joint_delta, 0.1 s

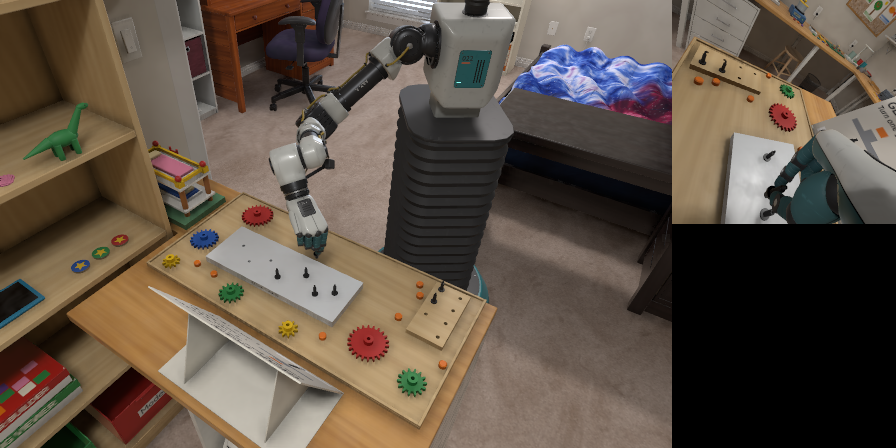R joints 19 50 94 67 -73 -25, 506 -437 115, 3 2 -100, 88 47 4, 0, tips 15 37 123, 17 55 125, 7 45 63, -10 42 56, -22 42 51. Torso joints 330. Base. Camera 1316 -411 886, -76 2 -65, 2 100 1

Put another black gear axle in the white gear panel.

R467583446597554445501t501510497i502489496m500499500r500500500l500500500
